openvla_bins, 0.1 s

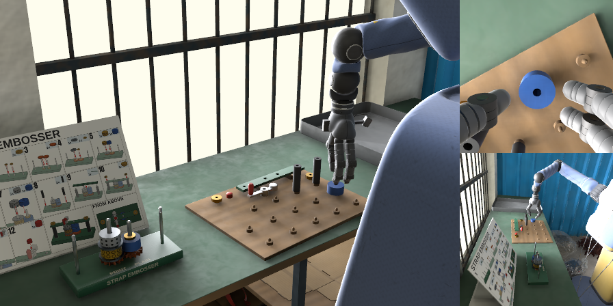R 301 50 1587, 1 92 39, 12 39 -91, 53, tips 0 -39 177, 15 37 178, -15 37 178. Camera 1581, 0 -92 -40

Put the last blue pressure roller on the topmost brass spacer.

127 127 128 128 128 128 89 128 128 128 128 128 128 128 128 128
